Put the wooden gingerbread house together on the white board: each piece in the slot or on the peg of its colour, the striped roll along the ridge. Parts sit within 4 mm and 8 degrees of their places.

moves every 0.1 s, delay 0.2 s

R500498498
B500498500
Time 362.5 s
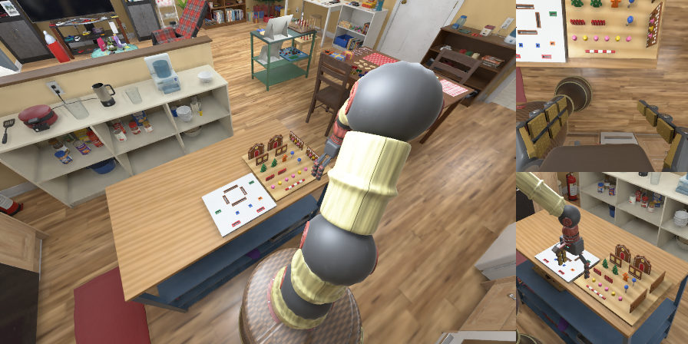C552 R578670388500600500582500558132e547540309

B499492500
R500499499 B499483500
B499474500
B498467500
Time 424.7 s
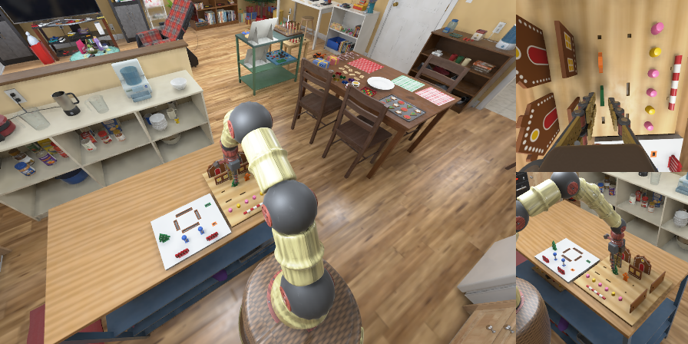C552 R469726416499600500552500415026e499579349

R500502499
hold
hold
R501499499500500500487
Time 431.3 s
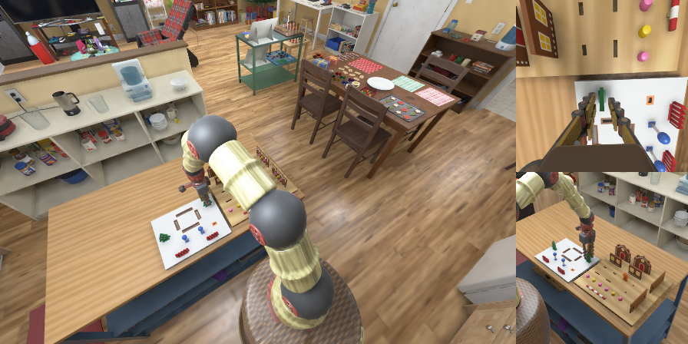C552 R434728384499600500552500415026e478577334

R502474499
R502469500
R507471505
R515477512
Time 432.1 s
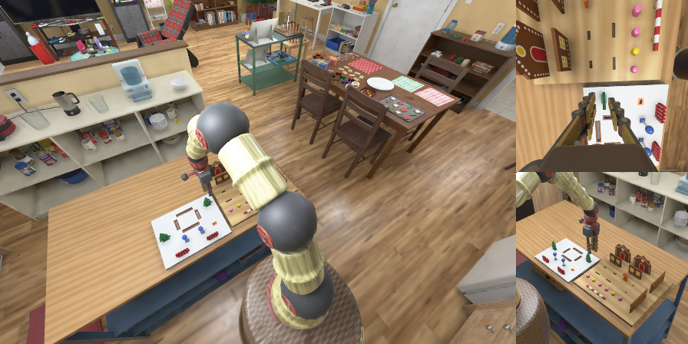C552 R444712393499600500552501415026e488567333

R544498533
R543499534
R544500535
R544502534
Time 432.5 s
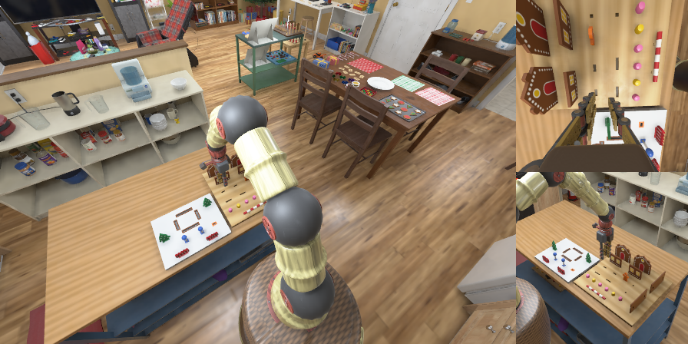C552 R462712407499600500552500415026e497569340

R542504533
R538505530
R531508524
R524509518
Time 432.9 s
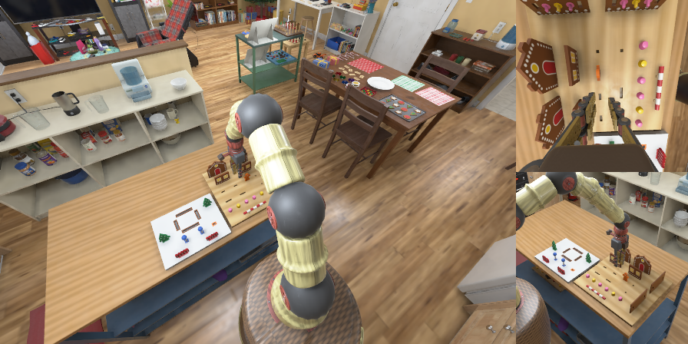C552 R478714420499600499552500415026e504572346

R514510510
R506508505
R501505500
hold
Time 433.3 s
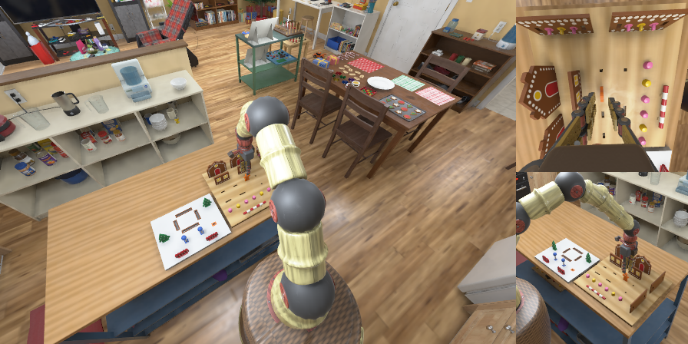C552 R486718427499600499552500415026e509577352

hold
hold
hold
hold
R499498498
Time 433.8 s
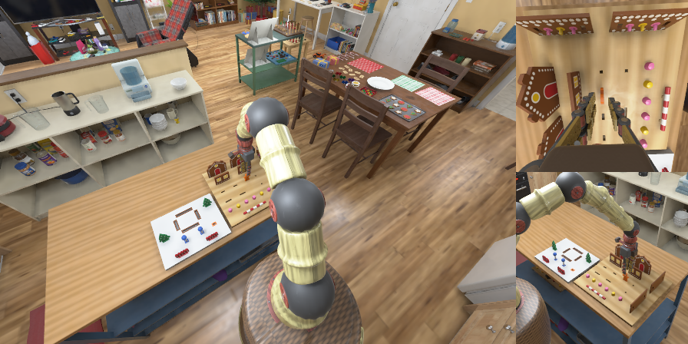C552 R487719427499600500552500415026e509578353

R499498497
hold
hold
hold
R500505499
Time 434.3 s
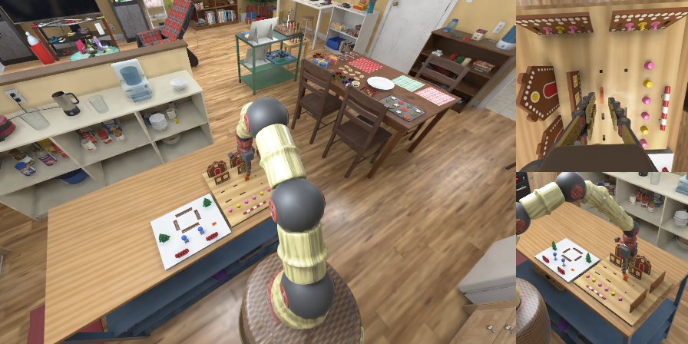C552 R486719427499600500552500415026e509578352

R499513499
R500520498
R500522499500500500486
R500518499
R500512498501500500500
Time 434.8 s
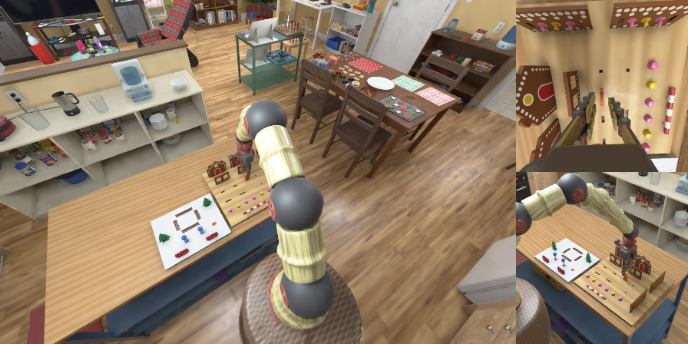C552 R486725427499600500552500415026e508581355

R500504498
Re496504507
hold
R500499499500500500485
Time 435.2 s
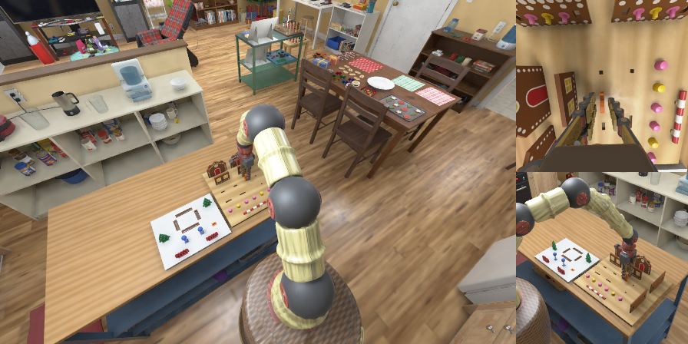C552 R486731426499600500552500415022e507585356

hold
hold
hold
hold
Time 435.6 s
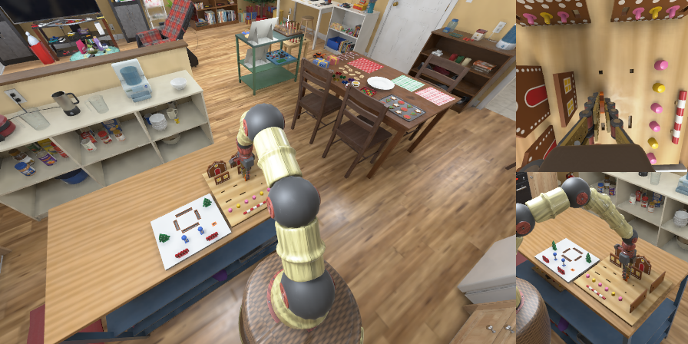C552 R486731427499600500552500415008e507585357

hold
hold
hold
R500491499
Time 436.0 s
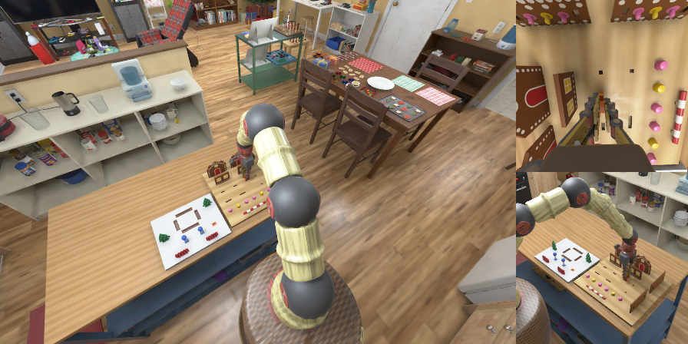C552 R486731427499600500552501415007e507585357

R499484497
R494479489
R488481477
R481484465
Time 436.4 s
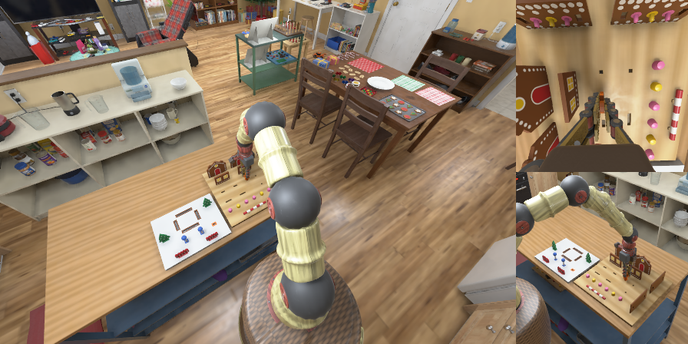C552 R485726425499600500552501415007e507581354

R476487456
R473491452
R473493452
R473495451
